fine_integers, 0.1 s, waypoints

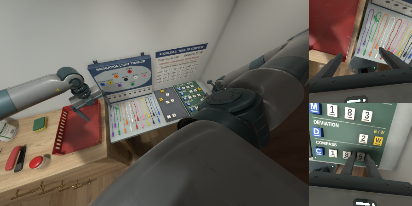R 176 -714 30, 0 0 -100, -42 -91 0, 35. L 559 -21 222, 0 0 -100, 0 -100 0, 128. Base. Camera 108 -52 752, 43 -39 -81, -67 -74 0
17640,-71429,2976,-30684,6713,-25,3481,55943,-2122,22207,-31398,-1,32,12800,0,0,0

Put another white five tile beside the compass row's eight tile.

17667,-71450,2877,-30711,6607,52,3276,55965,-2079,22169,-31407,-1,18,12800,-45,-49,-1
